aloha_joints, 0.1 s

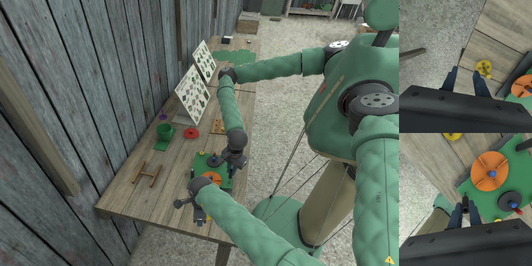R joints 72 7 -98 112 69 -88 42, 481 226 141, 0 0 -100, 91 -42 0, 16. L joints 68 80 -93 120 74 -71 54, 571 479 121, 0 -1 -100, 19 -98 1, 36. Torso joints 810. Base. Camera 484 891 944, 17 -73 -66, -97 -24 2
[1.185, 1.389, -1.615, 2.088, 1.286, -1.232, 0.936, 0.33, 1.253, 0.114, -1.706, 1.952, 1.202, -1.531, 0.726, 0.15, 0.810, 0.000, 0.000, 0.000]

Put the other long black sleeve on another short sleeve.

[1.185, 1.389, -1.615, 2.088, 1.286, -1.232, 0.936, 0.33, 1.237, 0.113, -1.721, 1.938, 1.180, -1.517, 0.719, 0.00, 0.810, 0.000, 0.000, 0.000]
